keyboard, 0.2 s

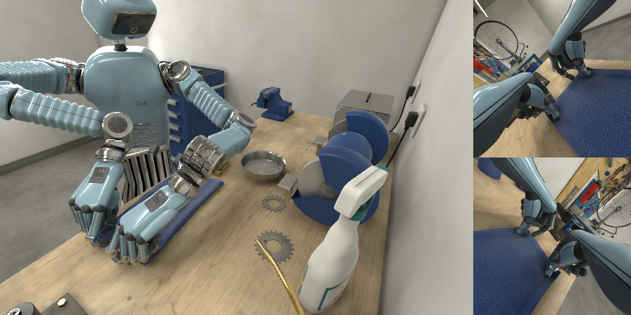R -281 429 361, 0 100 0, -6 0 -100, 8, tips 17 66 127, 16 112 127, 7 69 81, -9 63 71, -21 61 62. L -191 429 311, 0 100 -1, 77 0 64, 8, tips 17 -66 126, 16 -112 127, 7 -69 82, -9 -63 71, -20 -61 63. Camera 447, 1 52 85, 100 -3 0

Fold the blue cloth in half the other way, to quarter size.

R> x3 thumb -1 2 1 index 0 -5 0 L> x3 thumb 0 -4 1 index 0 5 0
